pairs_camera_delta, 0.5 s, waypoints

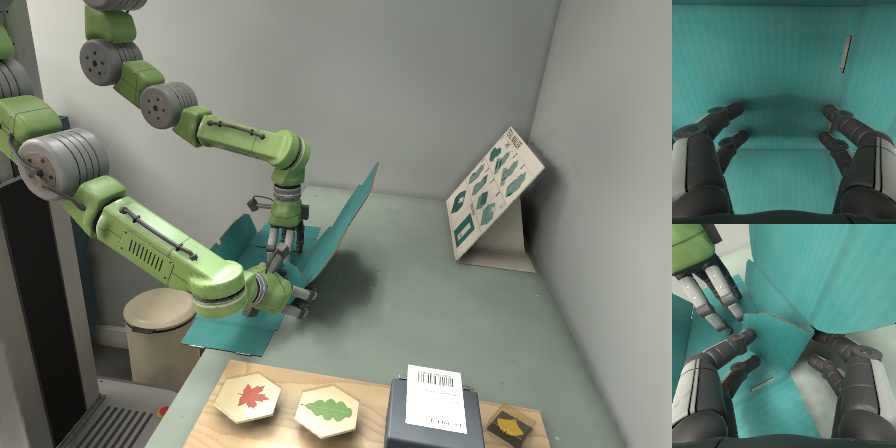R -87 131 975, 36 13 92, 81 45 -38, 58, tips 18 -38 147, 18 36 146, -18 37 146, -18 -38 147. L -116 77 1140, -6 91 41, 17 -39 90, 88, tips 18 51 146, 18 -53 146, -18 -51 147, -18 52 147. Base. Camera 1381, 7 -91 -41

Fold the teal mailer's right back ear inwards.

R: position x=+2 y=-2 z=+6 rotation rx=+0.7 ry=+0.2 rz=-0.1 grip=-4 thumb thumb_x=+0 thumb_y=+3 thumb_z=+0 index index_x=+0 index_y=-3 index_z=+0 middle middle_x=+0 middle_y=-3 middle_z=+0 ring ring_x=+0 ring_y=+3 ring_z=+0 | L: position x=-4 y=+11 z=+7 rotation rx=-0.3 ry=-0.1 rz=+0.8 grip=-15 thumb thumb_x=+0 thumb_y=+0 thumb_z=+0 index index_x=+0 index_y=+5 index_z=+1 middle middle_x=+0 middle_y=+0 middle_z=+1 ring ring_x=+0 ring_y=-4 ring_z=+1 | base forward=+0 left=+0 turn_left=+0.0
